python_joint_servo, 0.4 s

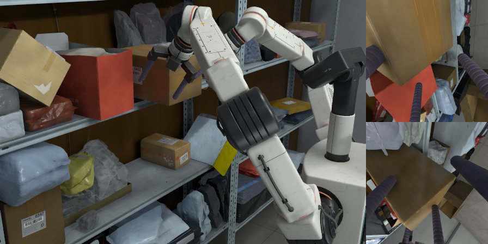R joints 149 42 86 99 77 98 71, 548 -100 1183, 70 23 -67, -36 -70 -61, 116. L joints 162 31 62 87 -25 -88 -28, 579 86 1186, 59 -25 -77, -76 14 -63, 116. Torso joints 448. Camera -70 1203 1493, 43 -84 -32, -89 -46 0
right.servo_j([2.604, 0.735, 1.494, 1.733, 1.351, 1.704, 1.231])
right.gripper.move(0.116)
left.servo_j([2.833, 0.547, 1.076, 1.513, -0.430, -1.529, -0.492])
left.gripper.move(0.116)
torso.move(0.448)

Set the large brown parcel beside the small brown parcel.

right.servo_j([2.679, 0.791, 1.589, 1.910, 1.418, 1.735, 1.325])
right.gripper.move(0.115)
left.servo_j([2.989, 0.689, 1.134, 1.773, -0.399, -1.534, -0.351])
